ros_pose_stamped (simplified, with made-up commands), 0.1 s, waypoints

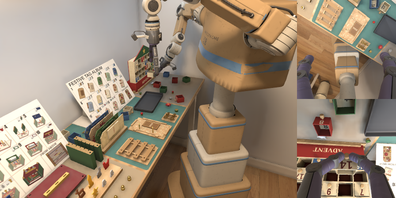R 258 -490 131, 49 -29 -82, 53 85 1, 7, tips 0 -12 147, 0 12 147. L 347 -11 380, 0 0 -100, 0 -100 0, 126, tips 0 75 146, 0 -74 147. Base. Camera 473 807 679, -10 -86 -49, -99 14 -5
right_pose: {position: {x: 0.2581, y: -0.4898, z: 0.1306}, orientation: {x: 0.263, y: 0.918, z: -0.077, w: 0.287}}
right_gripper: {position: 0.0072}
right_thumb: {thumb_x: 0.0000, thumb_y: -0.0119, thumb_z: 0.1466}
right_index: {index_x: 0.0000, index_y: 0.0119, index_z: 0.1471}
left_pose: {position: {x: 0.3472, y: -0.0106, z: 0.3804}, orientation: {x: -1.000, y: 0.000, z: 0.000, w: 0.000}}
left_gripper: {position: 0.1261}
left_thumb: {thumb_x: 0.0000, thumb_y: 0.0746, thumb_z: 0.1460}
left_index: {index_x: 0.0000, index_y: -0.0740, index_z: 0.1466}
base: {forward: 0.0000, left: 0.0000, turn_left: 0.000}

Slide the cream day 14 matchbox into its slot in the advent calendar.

right_pose: {position: {x: 0.3034, y: -0.5125, z: 0.1366}, orientation: {x: 0.282, y: 0.912, z: -0.085, w: 0.287}}
right_gripper: {position: 0.0000}
right_thumb: {thumb_x: 0.0000, thumb_y: -0.0049, thumb_z: 0.1436}
right_index: {index_x: 0.0000, index_y: 0.0017, index_z: 0.1430}
left_pose: {position: {x: 0.3472, y: -0.0109, z: 0.3807}, orientation: {x: -1.000, y: 0.000, z: 0.000, w: 0.000}}
